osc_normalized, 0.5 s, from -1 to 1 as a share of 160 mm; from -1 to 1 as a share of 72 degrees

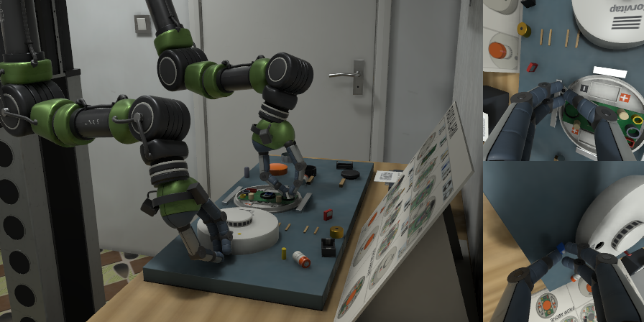R 492 -304 49, 39 33 -86, -1 94 35, 1, tips 0 -11 145, 12 11 147, -12 4 145. L 543 -42 72, 34 -18 -92, -94 -6 -34, 0, tips 0 8 145, 12 -9 147, -12 -4 145. Base. Camera 798 -1022 431, -33 90 -28, 94 33 -3

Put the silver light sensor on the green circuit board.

[0.000, 0.000, 0.000, 0.000, 0.000, 0.000, 1.00, 0.000, 0.000, 0.000, 0.000, 0.000, 0.000, 0.000, 0.000, 0.000, -0.106, 0.042, 0.019, 0.009, 0.157, 0.454, 1.00, 0.000, 0.000, 0.000, 0.000, 0.000, 0.000, 0.000, 0.000, 0.000, 0.000, 0.000, 0.000]
